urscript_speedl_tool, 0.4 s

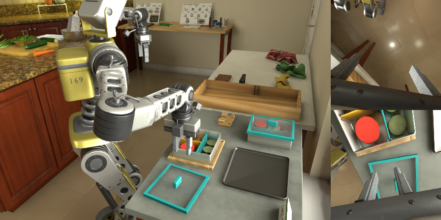R 39 541 767, 0 100 0, 89 0 -46, 36. L -127 387 1388, 0 100 0, -32 0 95, 110. Base. Camera 637, -2 45 89, 100 4 0

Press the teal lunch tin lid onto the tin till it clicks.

speedl(in_tool([-0.170, 0.040, 0.053, 0.00, 0.00, 0.11]), a=5) # right
rq_move(172) # right
speedl(in_tool([0.000, 0.000, 0.000, 0.00, 0.00, 0.00]), a=5) # left
rq_move(0) # left
set_base([0.000, 0.000, 0.000])
